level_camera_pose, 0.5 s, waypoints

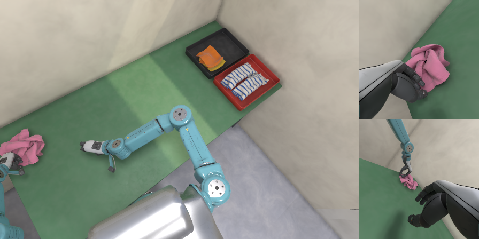R -293 997 243, -30 95 7, -92 -31 24, 40, tips 15 19 124, 21 74 125, 4 75 125. L -661 1118 196, 2 100 -3, 44 -3 -90, 9, tips 15 -34 124, 21 -58 125, 4 -59 125. Base. Camera 1939, 12 91 39, 99 -13 0
R427749311470595507408469524040t500500500i500500500m500500500 L335780299502600497544497410009t500500500i500500500m500500500 B500500500

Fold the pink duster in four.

R427749311470595507408469524039i500501500 L335782299502600497544497410000t500492500i500508500m500508500
